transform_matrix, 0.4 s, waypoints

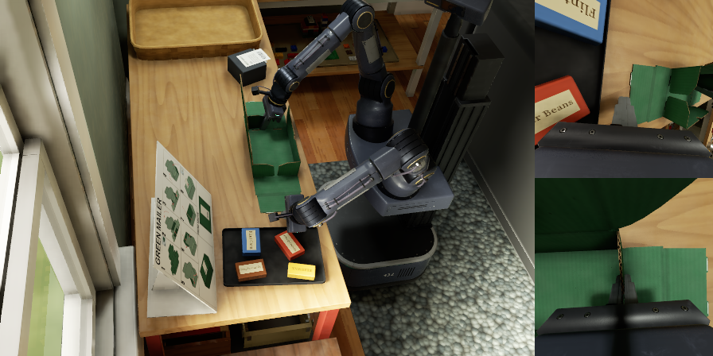R 510 -119 757, 32 0 -95, -2 -100 0, 2. L 518 296 767, 14 -57 -81, -5 -82 57, 0. Base. Camera 858 1285 2152, -17 -63 -76, -98 19 6
right matrix: 0.946 -0.016 0.324 0.510 -0.017 -1.000 -0.001 -0.119 0.324 -0.004 -0.946 0.757; gripper: 0.002
left matrix: 0.989 -0.046 0.141 0.518 0.043 -0.819 -0.572 0.296 0.142 0.572 -0.808 0.767; gripper: 0.000
base: 0.000 0.000 0.000

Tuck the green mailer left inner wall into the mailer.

right matrix: 0.956 -0.013 0.293 0.509 -0.026 -0.999 0.040 -0.119 0.292 -0.046 -0.955 0.747; gripper: 0.000
left matrix: 0.988 -0.049 0.147 0.519 0.044 -0.820 -0.571 0.295 0.148 0.571 -0.808 0.765
